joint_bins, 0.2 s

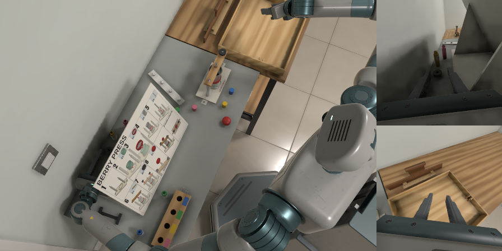R joints 68 85 -78 120 -134 64 69, 583 -559 173, 59 -24 -77, -38 -92 0, 42. L joints 25 39 -15 64 -65 69 -88, 686 338 26, 43 -86 -29, -90 -45 0, 53. Torso joints 745. Base. Camera 176 431 1434, 23 -27 -93, -75 -66 0

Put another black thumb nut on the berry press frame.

128 128 128 128 128 128 128 83 129 125 126 126 127 127 127 106 128 128 128 128
